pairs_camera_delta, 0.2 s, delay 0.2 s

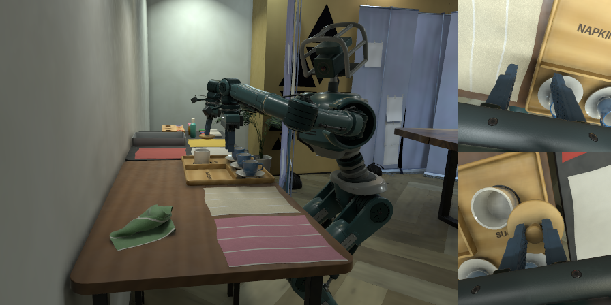R -101 -94 1614, -19 97 18, -18 -21 96, 20. L 2 -18 1238, -1 98 21, -18 -21 96, 44. Base. Camera 1185, 2 -98 -21

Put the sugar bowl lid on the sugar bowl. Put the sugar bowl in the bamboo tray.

R: position x=-3 y=+4 z=-9 grip=-20 | L: position x=+0 y=+0 z=+0 rotation rx=-0.1 ry=+0.0 rz=+0.0 | base forward=+0 left=+0 turn_left=+0.0
